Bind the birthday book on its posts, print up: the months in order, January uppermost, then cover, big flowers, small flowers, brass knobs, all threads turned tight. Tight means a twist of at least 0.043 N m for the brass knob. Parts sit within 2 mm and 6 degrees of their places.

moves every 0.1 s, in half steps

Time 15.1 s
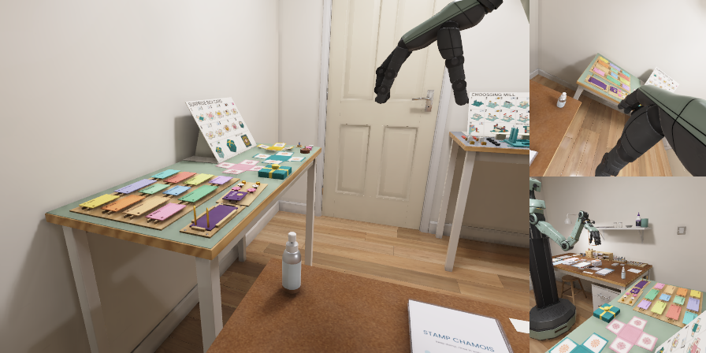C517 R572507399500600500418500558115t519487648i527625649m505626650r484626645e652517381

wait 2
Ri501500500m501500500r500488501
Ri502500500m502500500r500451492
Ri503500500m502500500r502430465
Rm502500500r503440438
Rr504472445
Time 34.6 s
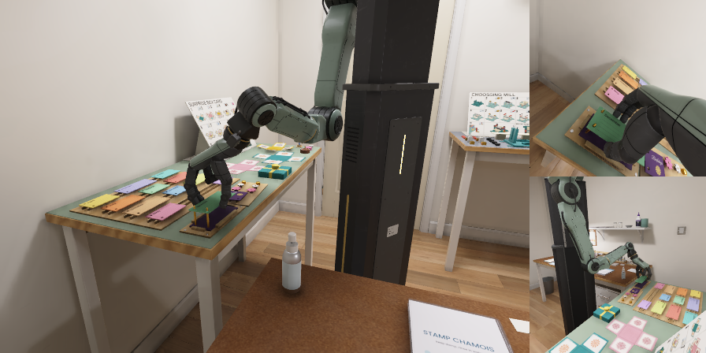C517 R464570428500600501406500535051t520521648i531592650m508592650r486552567e545531488

R500528500
R501532502
R501528502
R501518502
hold
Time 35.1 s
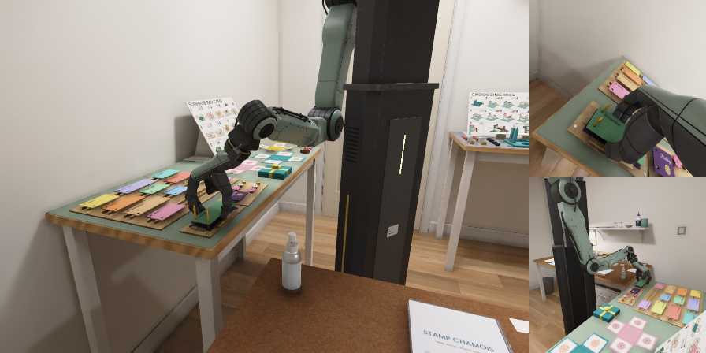C517 R465578428500600501406500535051t520521648i531592650m508592650r486552567e546532489

hold
hold
Rt501505500i500497500m500497500
Rt500501500i500499500m500499500
Rt500499500i500501500m500501500
Ri500501500
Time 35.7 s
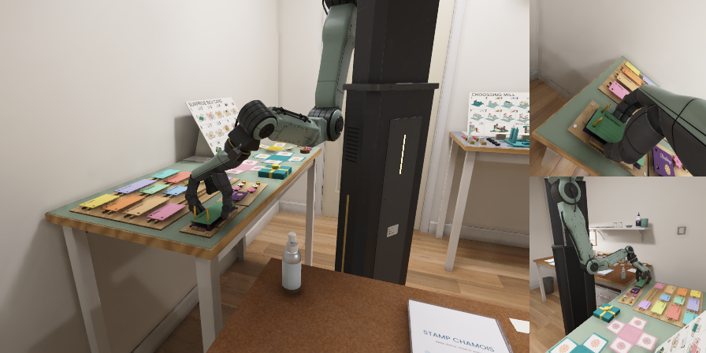C517 R465578428500600501406500535054t520519649i531593650m508593650r486552567e546532490

Rt500499500i500502500m500502500
hold
Rt500498500i500502500m500502500
Ri500501500m500501500r500499503
R500488500r500499506
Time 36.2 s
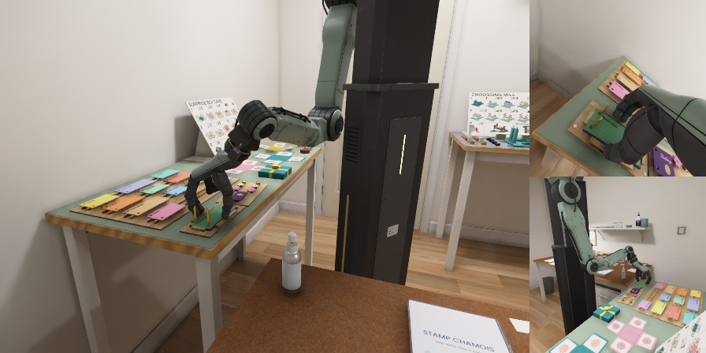C517 R465577428500600501406500535058t520518649i531595650m508595650r486551569e546532490

R500468500r500499506
R497450502r500499506
R493438505r500498505
R475444520r500498505
R446466542
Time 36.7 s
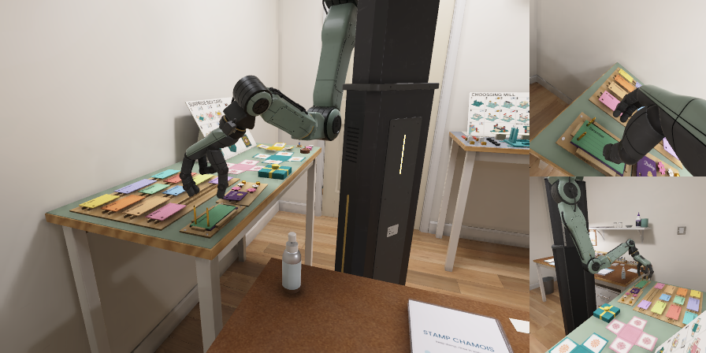C517 R460564432500600501406500535058t520517649i531595650m508595650r487549578e544531488

R425486561r500499502
R415496567
R415502567500502500500r500500501
R415504567
R414504569
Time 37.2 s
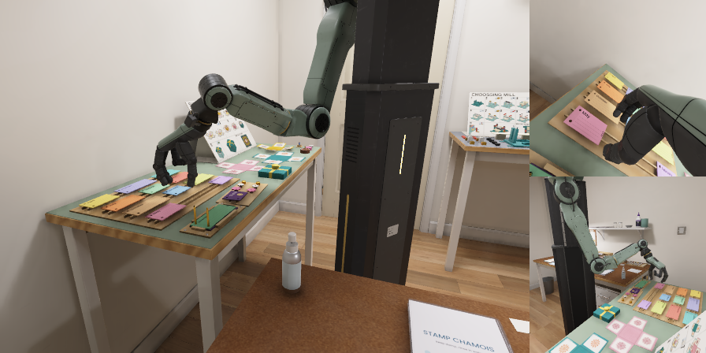C517 R439563448501600500407501536058t520517649i531595650m508595650r487548580e535530490

R414504569
R414504569
R415504567499502503500
R415502567
R414502569
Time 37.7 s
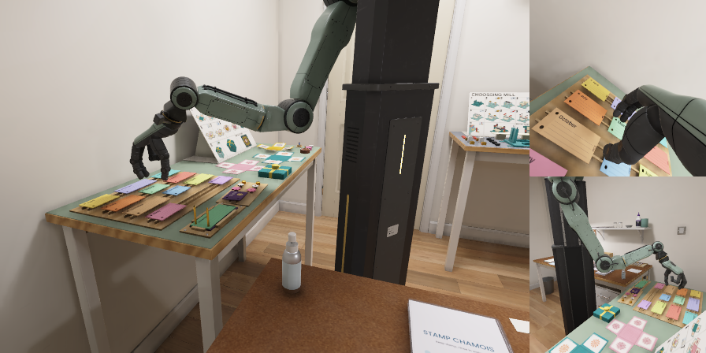C517 R413564469501600500407501537058t520517649i531595650m508595650r487548580e522526493

R414504569
R414504569
R419512562498502501500
R427524557
R448534541
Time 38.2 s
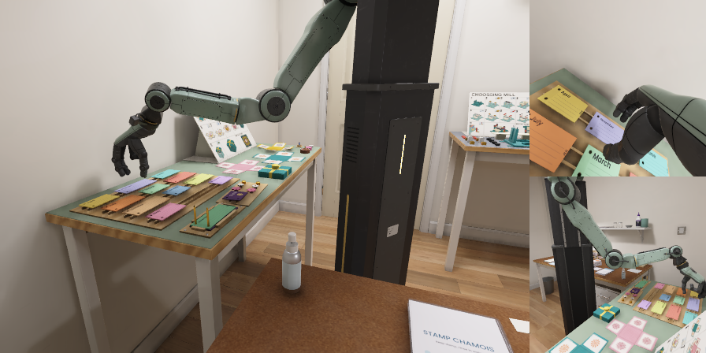C517 R391568486502600499407502537058t520517649i531595650m508595650r487549580e505517497

R473538521
R492532506
hold
hold
R502502499
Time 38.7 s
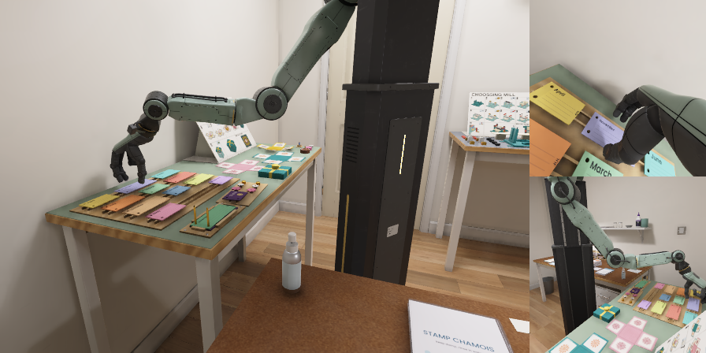C517 R389574488501600499407501537058t520517649i531595650m508595650r487549580e503516498

hold
R500508500
R502522499
R502530499
R502528499501498502500
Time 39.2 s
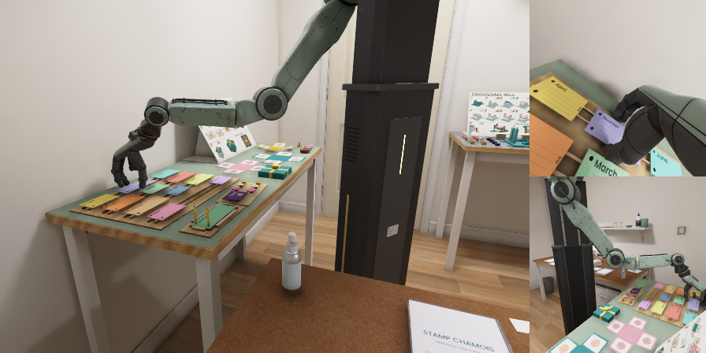C517 R389578488501600499407501538058t520517649i531595650m508595650r487549580e503516498

R502518499
R502508499500500500500
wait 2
Rt500503500i500497500m500497500
Rt500505500i500495500m500495500
hold
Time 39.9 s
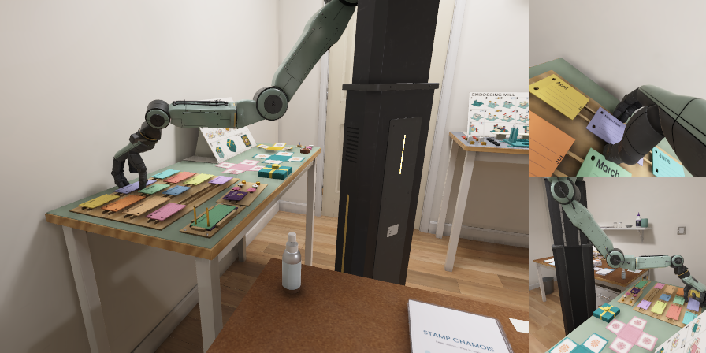C517 R389580487500600500407500537056t519518649i531593650m508593650r487549580e503516498

Rt500505500i500495500m500495500
R501506502t500501500i499500500m500500501
Rt500505500i499499500m500499500r500500499
Rt501509499i499497500m500498499r500500497
Rt501512499i500496500m500496499r500500496
R501496502
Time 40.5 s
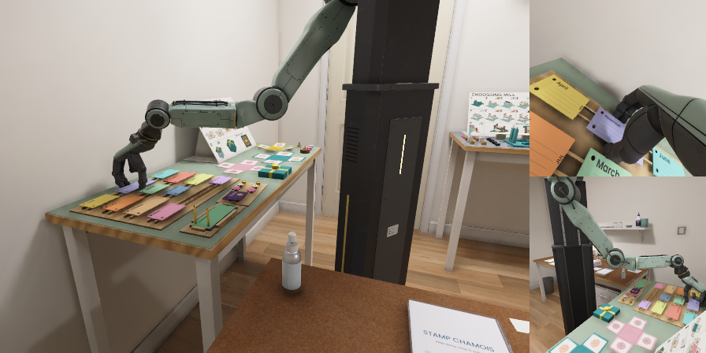C517 R389580487500600500407500537052t519519649i530591650m508591650r487549578e503516498

R503478501i500494499m500494499r500500497
R507456495r500500497
R515440487
R534444472r500501497
R556464454
